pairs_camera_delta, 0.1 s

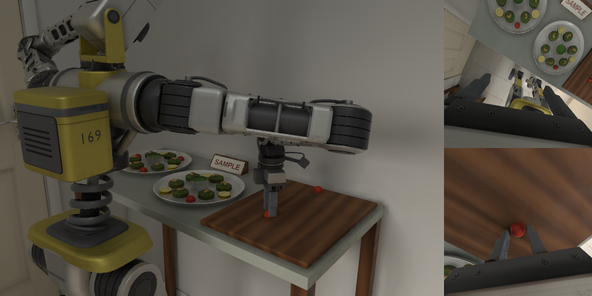R 130 163 999, 1 96 27, 15 27 -95, 37. L -338 -167 1085, 6 92 40, 92 10 -37, 110. Base. Camera 462, 0 -96 -27

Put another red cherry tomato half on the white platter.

R: position x=+0 y=+7 z=+2 rotation rx=+0.1 ry=+0.0 rz=+0.0 grip=-3 | L: position x=+0 y=+0 z=+0
